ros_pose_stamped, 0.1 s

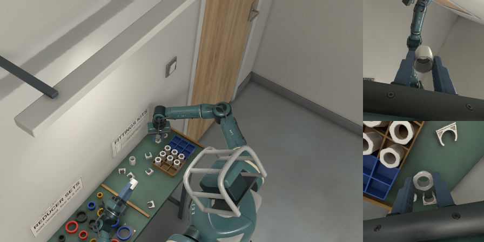R 541 -321 79, 0 2 -100, 72 70 2, 30. L 443 31 199, -1 -94 34, 18 34 93, 29. Base. Camera -111 683 1764, 29 -55 -78, -83 -55 8
right_pose: {position: {x: 0.5407, y: -0.3207, z: 0.0792}, orientation: {x: -0.390, y: -0.921, z: -0.009, w: 0.002}}
right_gripper: {position: 0.0301}
left_pose: {position: {x: 0.4428, y: 0.0315, z: 0.1994}, orientation: {x: 0.571, y: 0.048, z: -0.074, w: 0.816}}
left_gripper: {position: 0.0289}
base: {forward: 0.0000, left: 0.0000, turn_left: 0.000}

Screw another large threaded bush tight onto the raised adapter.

right_pose: {position: {x: 0.5312, y: -0.2938, z: 0.1104}, orientation: {x: -0.375, y: -0.925, z: -0.065, w: 0.016}}
right_gripper: {position: 0.0252}
left_pose: {position: {x: 0.4430, y: 0.0314, z: 0.1994}, orientation: {x: 0.571, y: 0.048, z: -0.074, w: 0.816}}
left_gripper: {position: 0.0240}
base: {forward: -0.0002, left: -0.0001, turn_left: 0.000}
